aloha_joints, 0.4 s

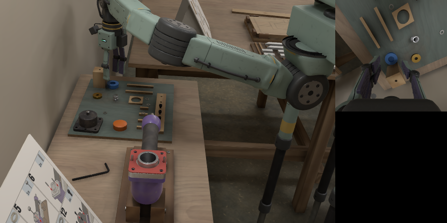R joints 6 108 94 81 71 89 -36, 621 -428 69, 0 0 -100, 76 65 0, 55. Torso joints 581. Camera 898 758 666, -32 -79 -52, -94 34 6
[0.107, 1.892, 1.644, 1.411, 1.244, 1.554, -0.633, 0.46, 0.581]

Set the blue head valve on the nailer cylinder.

[0.103, 1.887, 1.651, 1.420, 1.250, 1.542, -0.649, 0.46, 0.581]
